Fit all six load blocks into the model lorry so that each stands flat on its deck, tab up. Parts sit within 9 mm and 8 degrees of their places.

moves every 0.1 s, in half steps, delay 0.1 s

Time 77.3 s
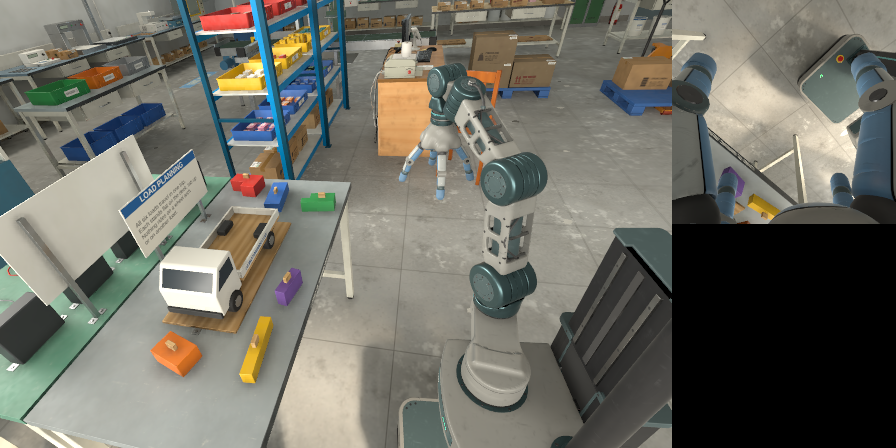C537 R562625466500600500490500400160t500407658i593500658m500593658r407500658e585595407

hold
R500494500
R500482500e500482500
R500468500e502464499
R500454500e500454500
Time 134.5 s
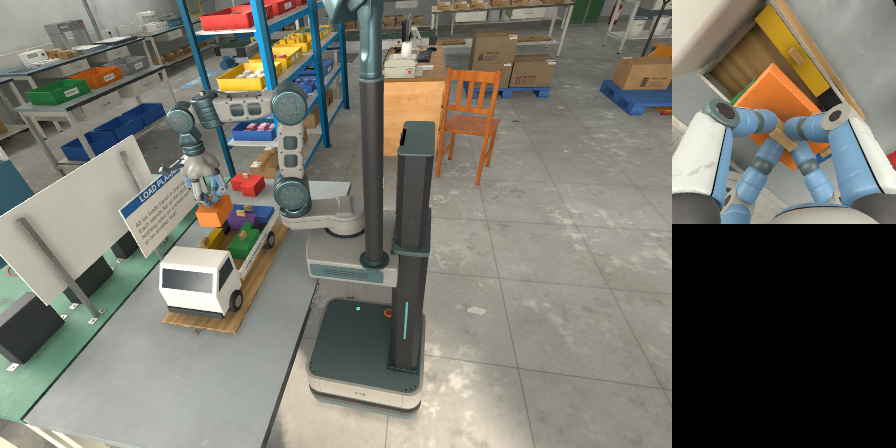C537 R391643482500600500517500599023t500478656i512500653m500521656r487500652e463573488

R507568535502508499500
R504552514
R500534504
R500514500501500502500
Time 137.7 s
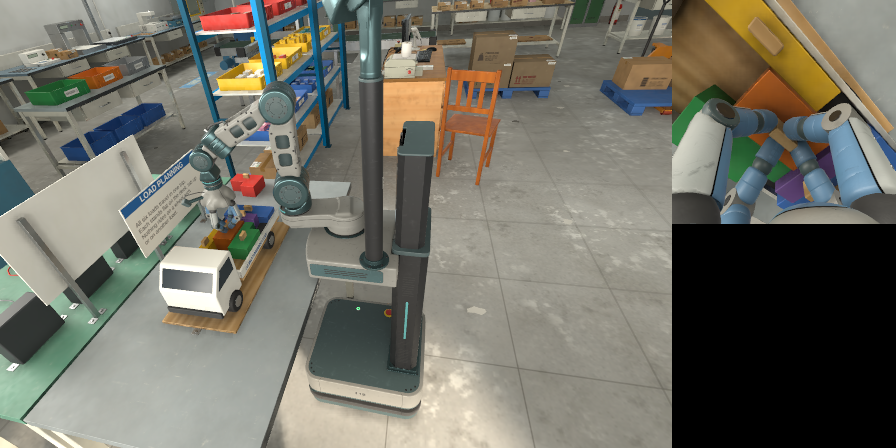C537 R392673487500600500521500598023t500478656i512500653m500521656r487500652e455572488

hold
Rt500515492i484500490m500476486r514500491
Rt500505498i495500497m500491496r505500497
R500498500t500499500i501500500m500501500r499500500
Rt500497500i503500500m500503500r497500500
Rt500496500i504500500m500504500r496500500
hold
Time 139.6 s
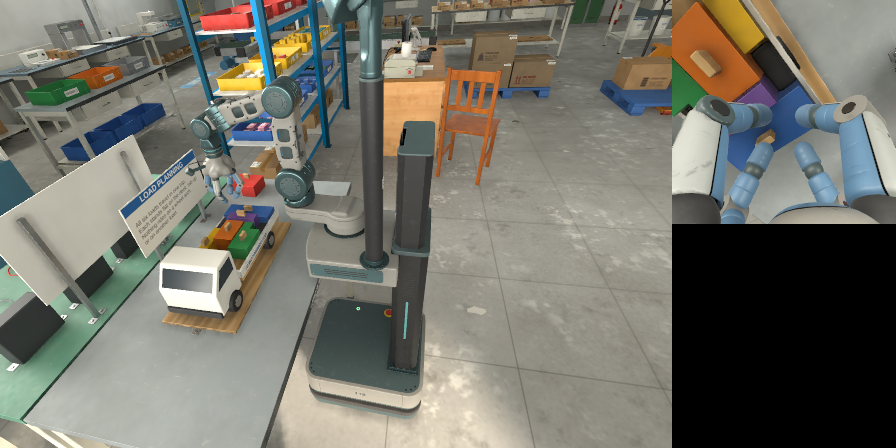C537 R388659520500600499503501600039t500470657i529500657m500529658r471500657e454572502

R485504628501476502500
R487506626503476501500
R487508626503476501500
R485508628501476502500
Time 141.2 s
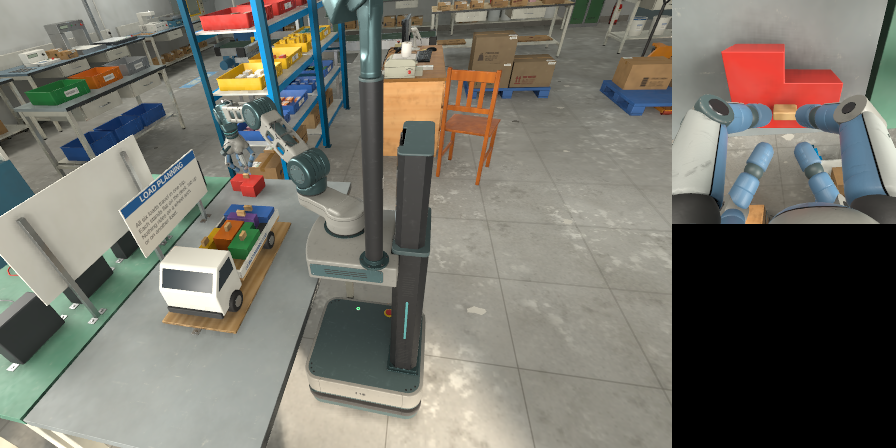C537 R377681608504599513451491587040t500470657i529500657m500529658r470500658e424600551

R497510499504500500500
hold
R499500498
hold
hold
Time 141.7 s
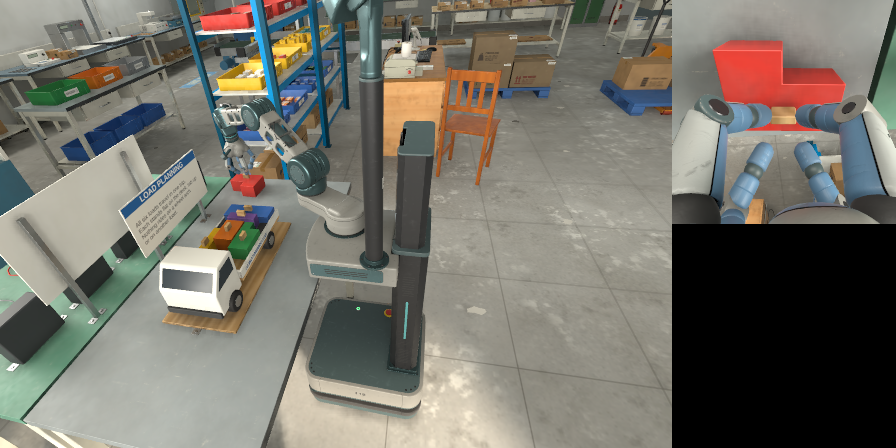C537 R377683608504599515451489586040t500470657i529500657m500529658r470500658e423600550

hold
R500508500
R502518499
R502528499
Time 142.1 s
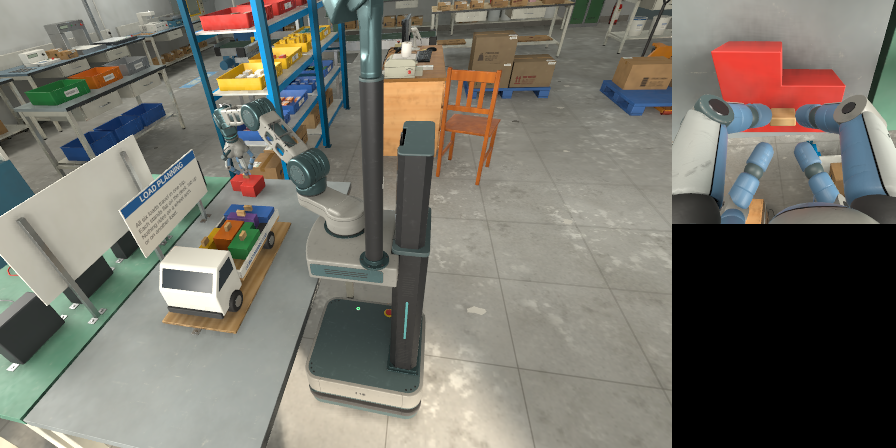C537 R377684608504599515451489586040t500470657i529500657m500529658r470500658e423600550

R503530501t500504500i496500500m500495500r505500500
R500524500
R500516500t500504500m500495500r505500500
Rt500505500i496500500m500495500r505500500
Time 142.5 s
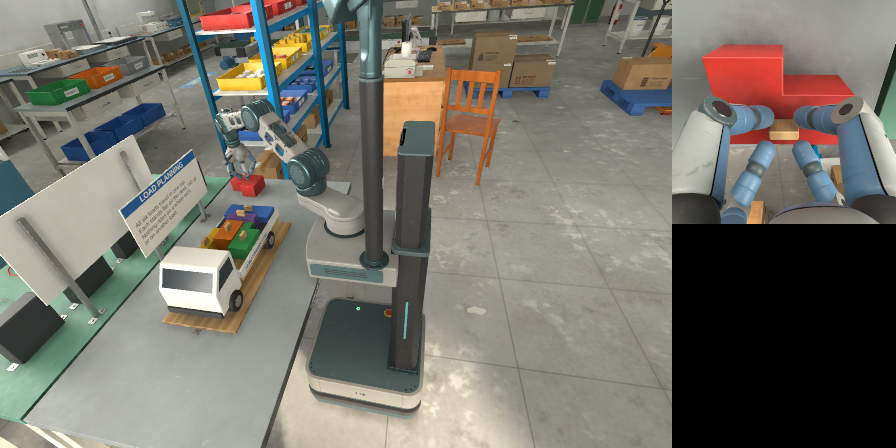C537 R377689608504599515451489586032t500474657i526500657m500525658r475500658e423602551

R500502500i496500500r504500500
Rt500502500i499500500m500499500r501500500
Rt500505498i491500497m500490496r510500496
Rt500504500i496500500m500495500r505500500
Rm500501500r501500500
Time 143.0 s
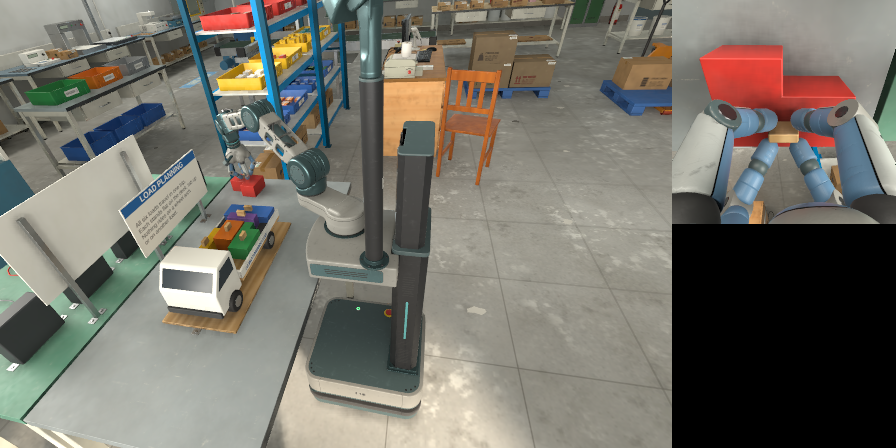C537 R377690608504599515451489586021t500479657i521500656m500520657r480500657e423602551

Rt500505498i492500497m500491496r508500496
Rt500513492i479500488m500477487r522500487
Rt500521487i469500479m500466478r533500478
Rt500519488m500468478r531500479
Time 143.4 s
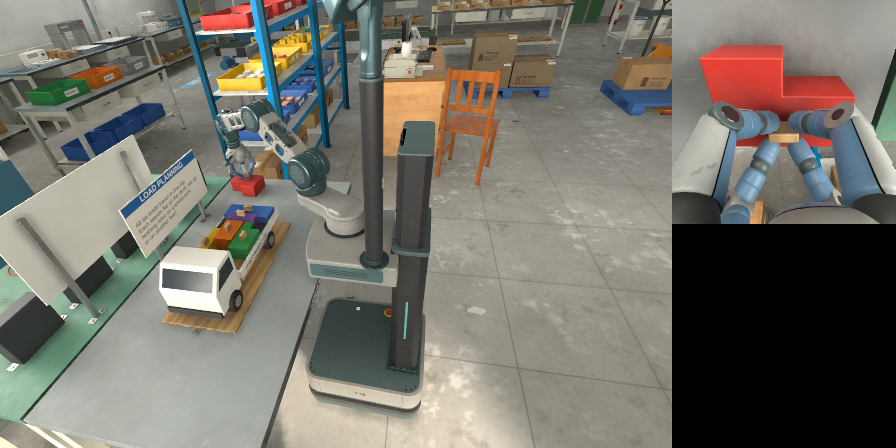C537 R377690608504599515451489586017t500482656i518500656m500518657r482500656e423602551

Rm500469479
hold
Rt500517490
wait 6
R502482499
R502462499
R501430490490498503500
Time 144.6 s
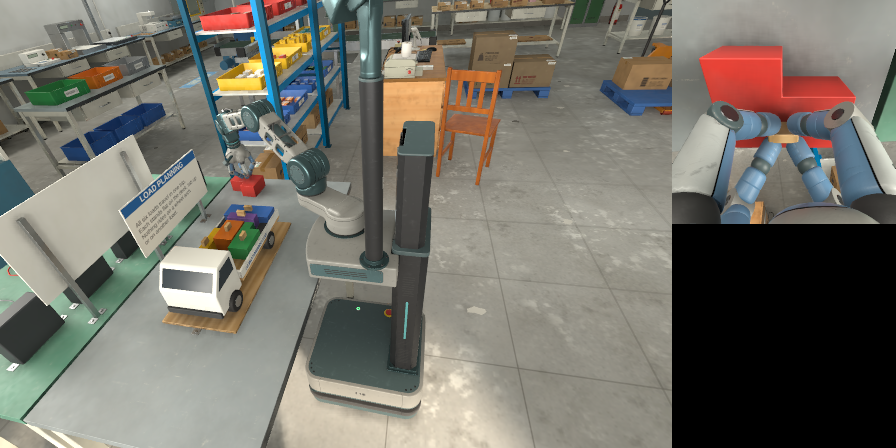C537 R377688608504599515451489586016t500482655i518500655m500517656r483500656e423601551

R503406477480492505500
R508394455478480506500
R511396428483470503500
R513408404488456500500
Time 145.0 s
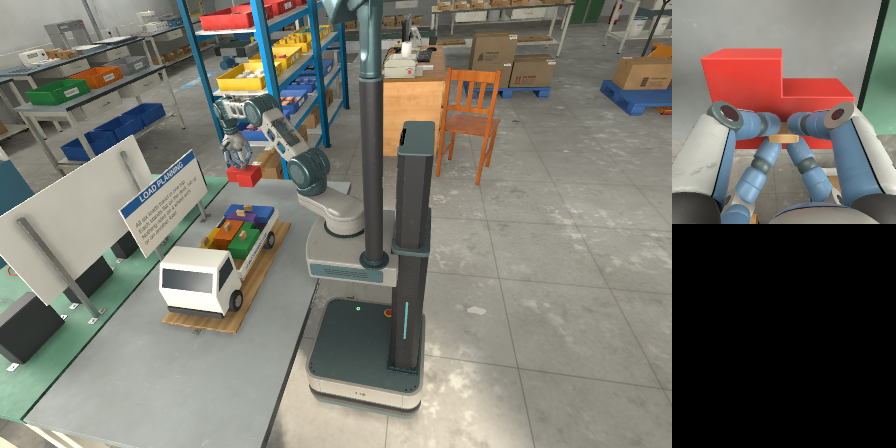C537 R378670601500600504443497582015t500482655i518500656m500517656r483500656e430592548

R511424389495446499500e546438440
R513440381497436499500
R514448375497430499500
R513458374499426498500
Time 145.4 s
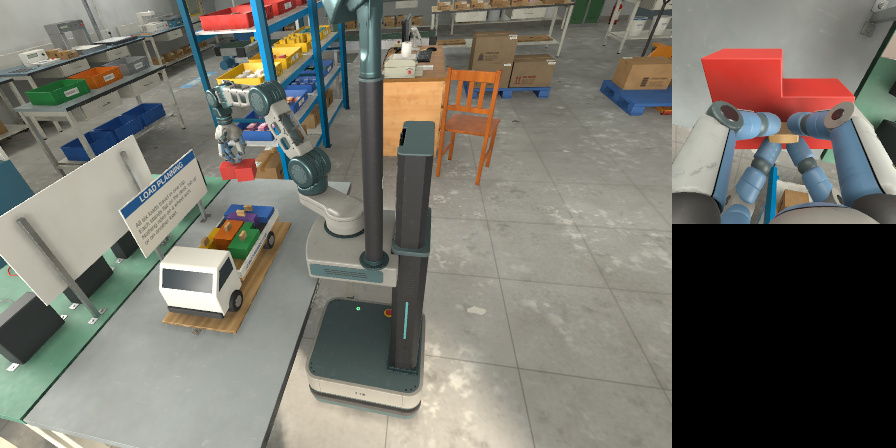C537 R381655579499600501415499553015t500482655i518500656m500517656r483500656e441580534

R513466376499422498500
R513472381498420497500
R512476383498422497500
R512482386498422497500
